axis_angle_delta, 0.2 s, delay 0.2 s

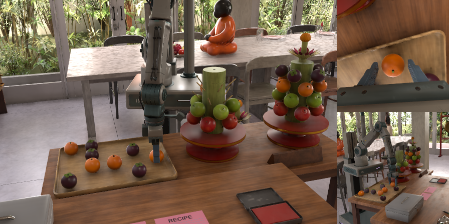R 512 47 38, 0 0 -100, 99 13 0, 67. Base. Camera 1507 182 590, -93 -8 -37, -8 100 -2

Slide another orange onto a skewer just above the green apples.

position: 0.0 0.0 -0.7; rotation: 0.35 -0.94 -0.06 0.3
base: 0.0 0.0 0.0
